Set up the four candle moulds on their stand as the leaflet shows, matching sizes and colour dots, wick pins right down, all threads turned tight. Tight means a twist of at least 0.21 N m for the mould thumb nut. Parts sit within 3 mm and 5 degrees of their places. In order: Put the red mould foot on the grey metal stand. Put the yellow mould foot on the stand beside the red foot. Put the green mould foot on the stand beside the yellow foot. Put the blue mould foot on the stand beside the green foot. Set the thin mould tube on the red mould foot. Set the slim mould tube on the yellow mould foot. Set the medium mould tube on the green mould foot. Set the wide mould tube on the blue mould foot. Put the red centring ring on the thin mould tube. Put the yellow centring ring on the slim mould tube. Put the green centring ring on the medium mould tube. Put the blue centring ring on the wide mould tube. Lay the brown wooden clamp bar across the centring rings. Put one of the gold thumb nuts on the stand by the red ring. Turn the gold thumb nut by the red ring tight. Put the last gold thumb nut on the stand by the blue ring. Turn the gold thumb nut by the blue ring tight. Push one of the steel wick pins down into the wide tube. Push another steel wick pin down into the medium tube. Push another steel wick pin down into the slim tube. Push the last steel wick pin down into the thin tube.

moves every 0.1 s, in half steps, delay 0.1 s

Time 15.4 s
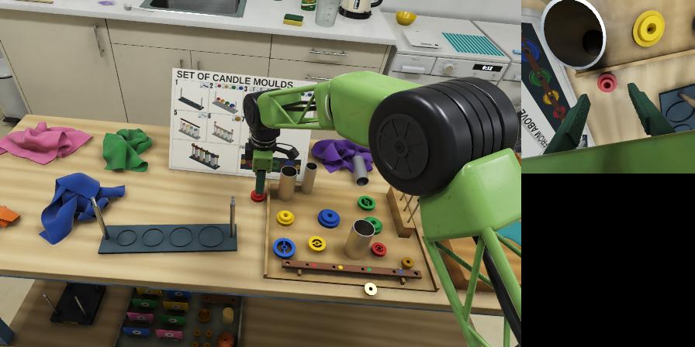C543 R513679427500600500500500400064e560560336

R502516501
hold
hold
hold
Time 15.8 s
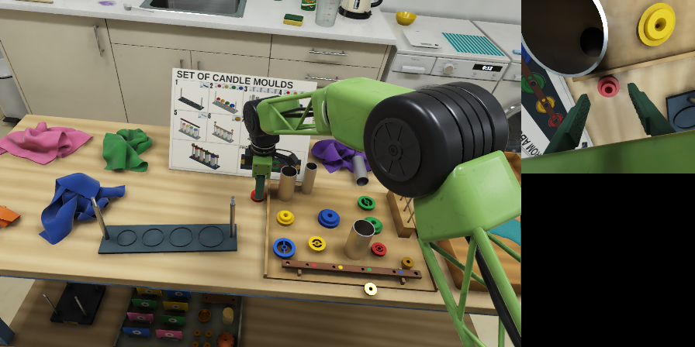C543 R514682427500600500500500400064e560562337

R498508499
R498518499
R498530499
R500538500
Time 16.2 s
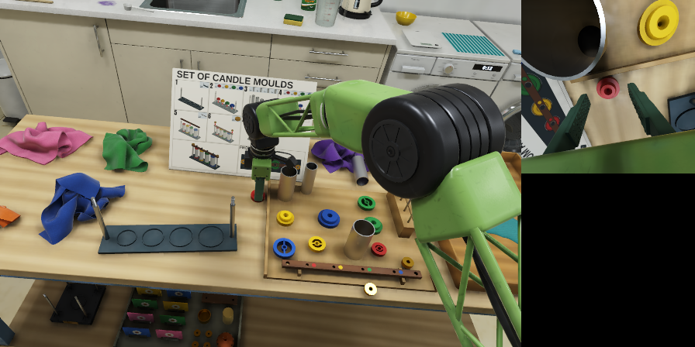C543 R513684427500600500500500400064e559563338

R500532500
R500520500
R500508500
R500504500
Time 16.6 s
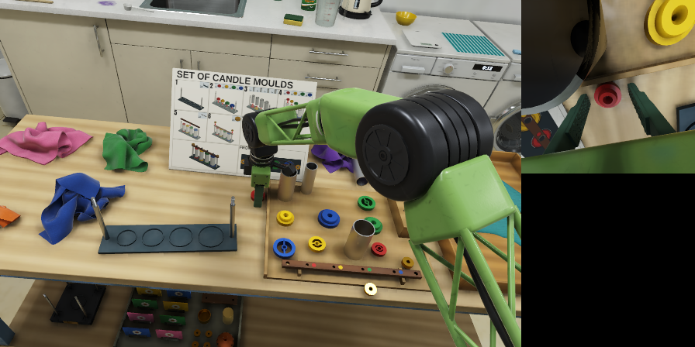C543 R513690427500600500500500400064e558566339

hold
hold
R500500500500500500466
hold
hold
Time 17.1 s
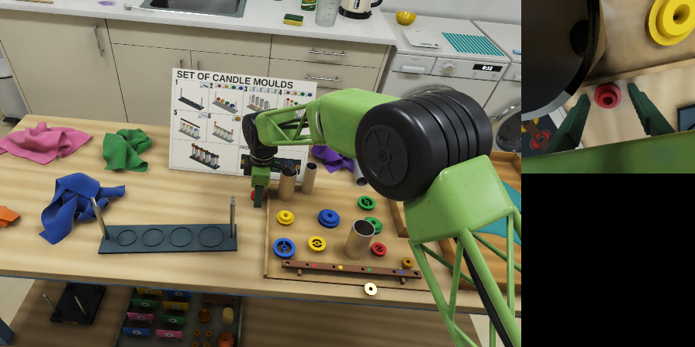C543 R513691427500600500500500400061e558566339

hold
hold
hold
hold
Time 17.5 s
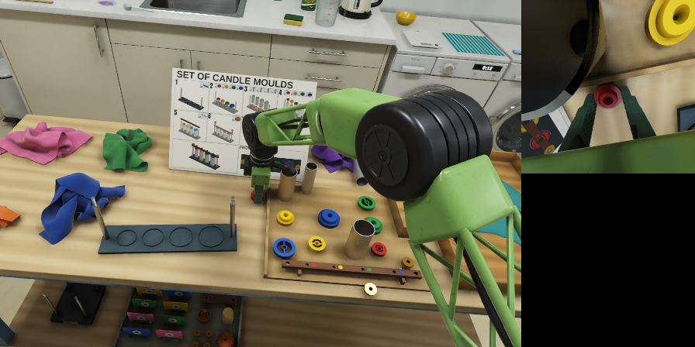C543 R513691427500600500500500400040e558566339

hold
R500488500
R497472498
R480454490500502500500
R460448480500504500500
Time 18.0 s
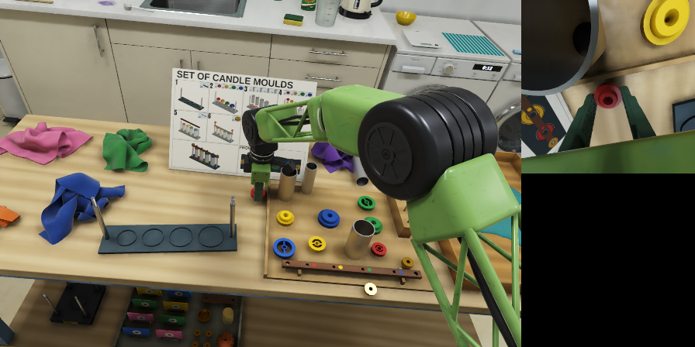C543 R513686426500600500500500400040e559565338

R436462465500506500500
R418484456500508500500
R409494452500508500500
R410492453499508502500
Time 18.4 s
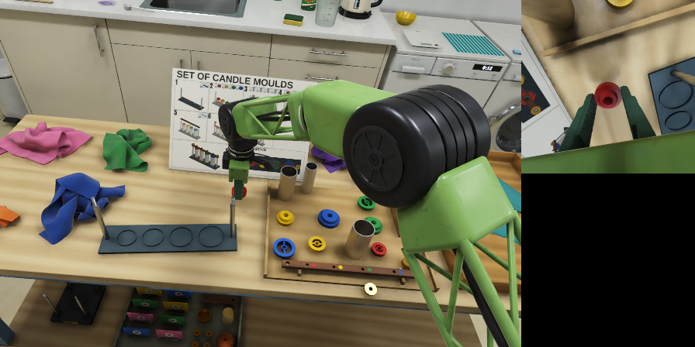C543 R497680418500600500495500400040e552561332

R410492453499508502500
R409496452500508500500
R408494449500508500500
R409494452500508500500
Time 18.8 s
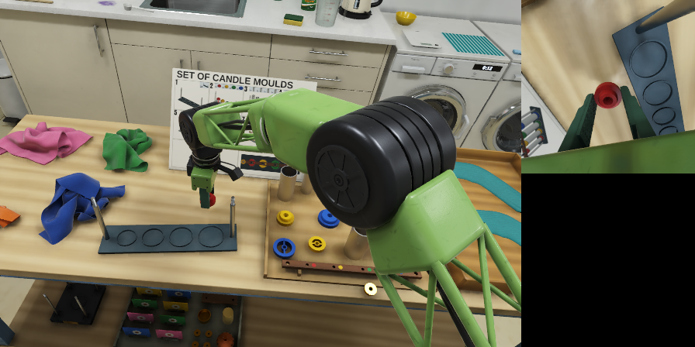C543 R477678408500600500488500401040e540563326

R410494453500508500500
R409494452499508502500
R410492450499510502500
R409494452500510500500
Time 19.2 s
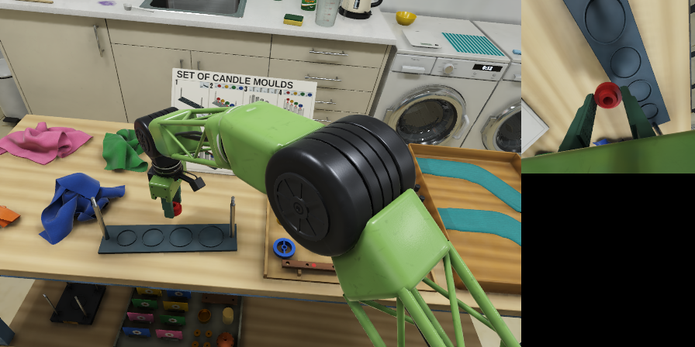C543 R456676397500600500482500402040e529566319

R409496452500508500500
R412500454500506500500
R427518460500506500500
R444538471500506500500
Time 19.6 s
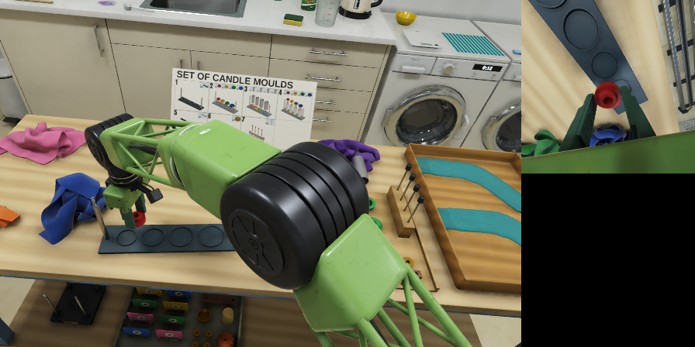C543 R437676386500600500476500403040e517572313

R471540486
R492530494
R500516500
hold
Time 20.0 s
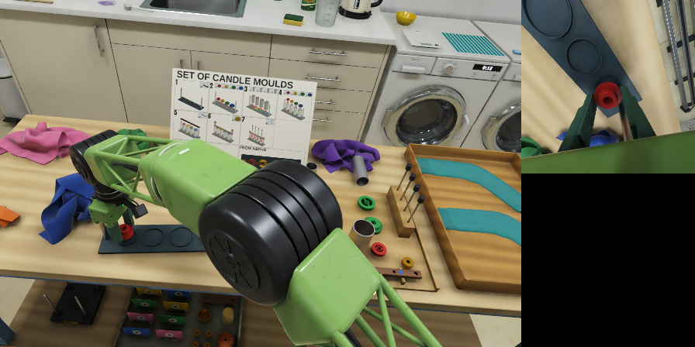C543 R431684383500600500474500404040e511578311

R502500501
hold
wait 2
R500502500
R501506498
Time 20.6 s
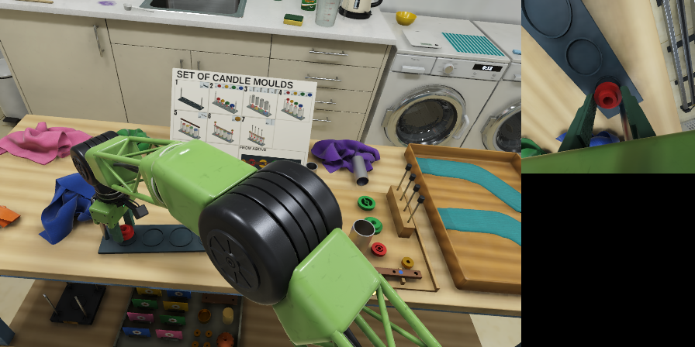C543 R431684384500600500474500403040e511579312

R501508498
R500508500
R500510500
R500510500
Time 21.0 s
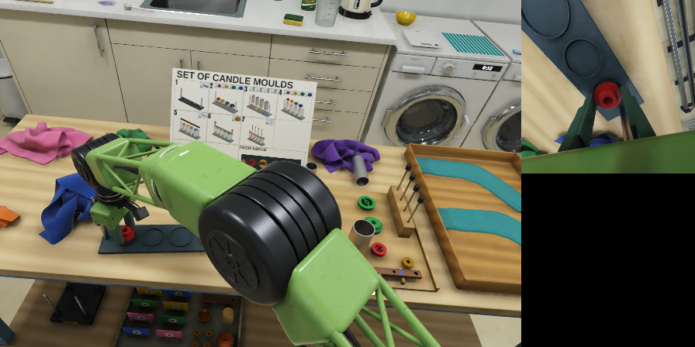C543 R431686383500600500474500403040e511579312

R500508500
R500508500
R500506500
hold
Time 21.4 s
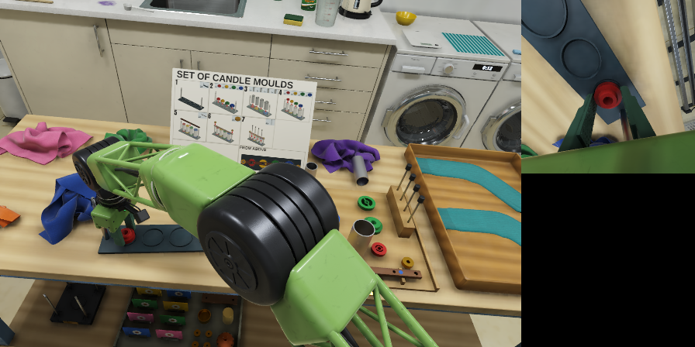C543 R432688383500600500474500403040e511580312

hold
R500500500500500500514
hold
hold
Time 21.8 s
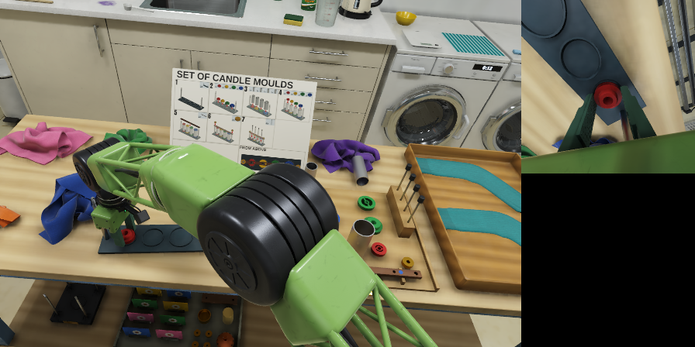C543 R432688383500600500474500403044e510580312

hold
hold
hold
R500488500
R500472500
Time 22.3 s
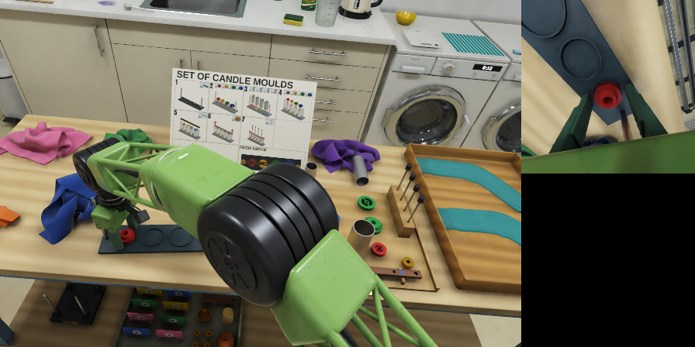C543 R432688383500600500474500403054e510580312

R502444501
R506422502
R516408502
R526406505500498500516
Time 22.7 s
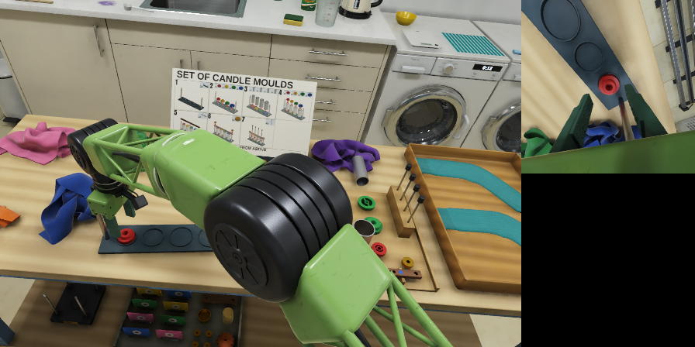C543 R433674384500600500474500403054e513575310

R543408510500496500500
R556416512500496500500
R571432516500496500500
R583446520500494500500
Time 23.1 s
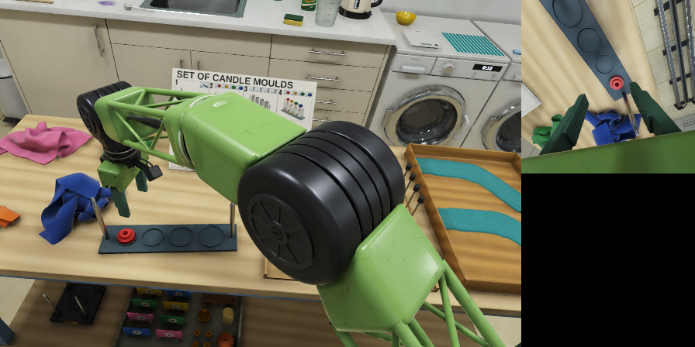C543 R443655386500600500476500403070e521562308

R592462521500494500500
R596474522498494499500
R599484522498494499500
R600492523500494500500
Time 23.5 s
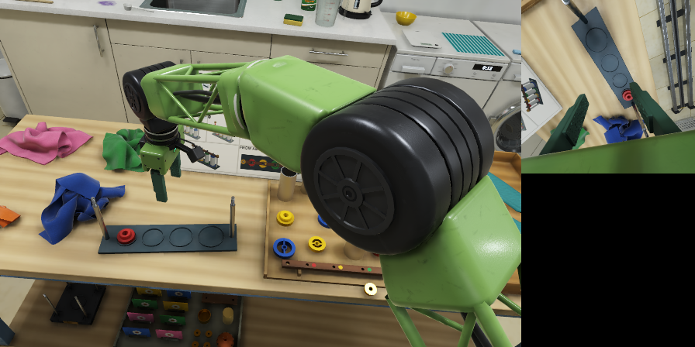C543 R464647391500600500481500402070e535549308

R600492523500494500500
R600494523498494499500
R600494523500494500500
R602494521501494498500
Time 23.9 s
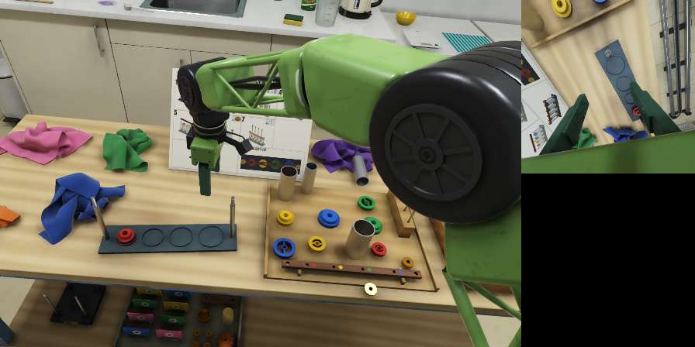C543 R486646395499600500486499401070e549540309

R602496521501494498500
R600502523500492500500
R599512524500492500500
R596526522498494499500
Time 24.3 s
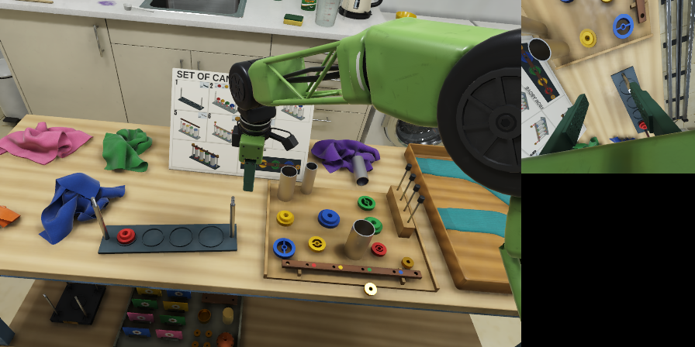C543 R509645400499600500491500400070e562533310

R586546519498496499500
R575562516501496498500
R558580513501496498500
R541590508
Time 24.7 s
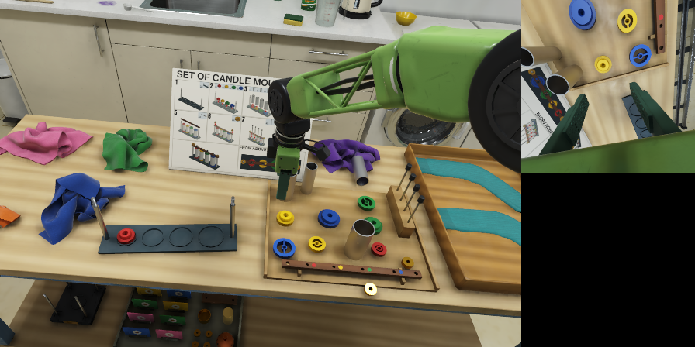C543 R527657404500600500495500400070e571533315

R525592506500498500500
R513582502
R504560501
R503536500
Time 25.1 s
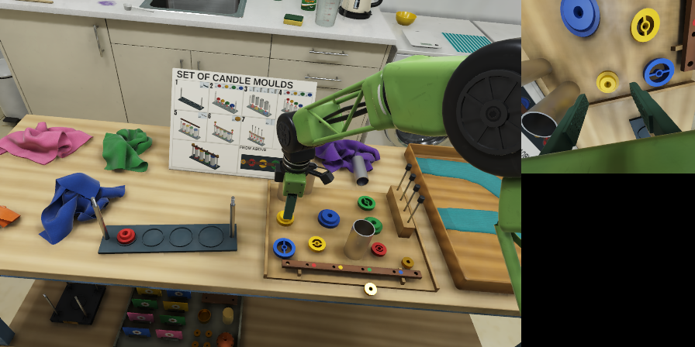C543 R532676405500600500496500400070e571540323

R500516500
hold
hold
hold
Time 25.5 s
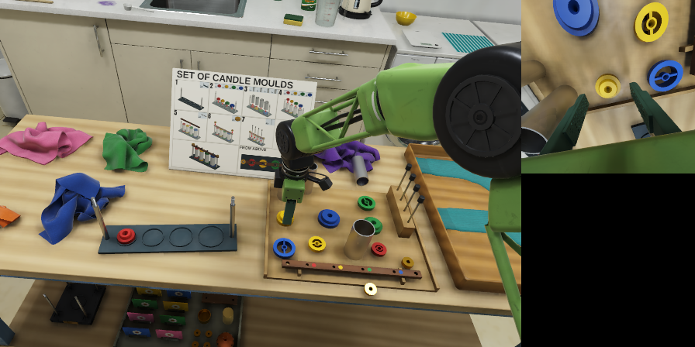C543 R532680405500600500496500400070e570542325

R500508500
R500516500
R500530500
R500538500
